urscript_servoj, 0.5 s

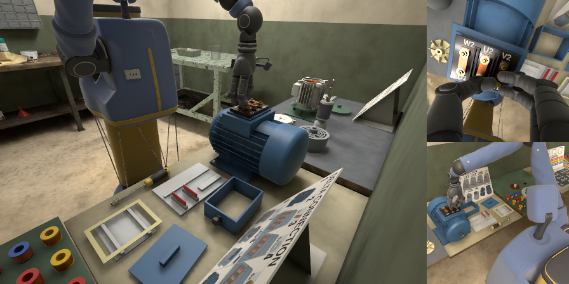R joints 142 0 -129 104 -41 43 -97, 667 140 265, 0 0 -100, 38 -93 0, 1, tips 0 -14 158, 15 9 159, -15 12 160. Torso joints 506. Camera 1154 -419 534, -65 57 -51, 65 76 2
servoj([2.4856, -0.0005, -2.2441, 1.8106, -0.7084, 0.7420, -1.7009])
rq_move(253)
set_thumb([0.000, -0.014, 0.158])
set_index([0.015, 0.009, 0.159])
set_middle([-0.015, 0.012, 0.160])
set_torso([0.506])

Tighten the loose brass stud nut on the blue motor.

servoj([2.3870, 0.0710, -2.1073, 1.8038, -0.9253, 0.6888, -0.7592])
rq_move(255)
set_thumb([0.000, -0.008, 0.155])
set_index([0.015, 0.007, 0.158])
set_middle([-0.015, 0.006, 0.157])
set_torso([0.505])
